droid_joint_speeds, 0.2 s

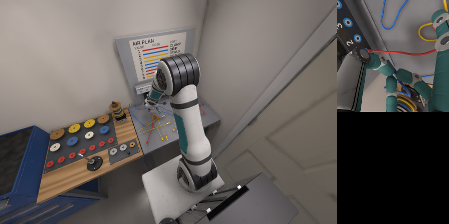R joints 0 26 118 -49 3 -54, 658 -10 129, 56 -4 -83, -17 97 -16, 10, tips 0 -11 129, 90 -29 145, 9 9 132, -11 11 132, -90 -29 145. Torso joints 738. Base. Camera 11 152 820, 57 -29 -77, -45 -89 0

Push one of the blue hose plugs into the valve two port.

[0.35, 0.13, 0.07, -0.12, -0.84, -1.00, 1.00, 0.000, 0.000, 0.000, 0.000, 0.000, 0.000, 0.000, 0.000, 0.000, 0.000, 0.000, 0.000, 0.000, 0.000, 0.000, 0.000, 0.000, 0.000, 0.00]
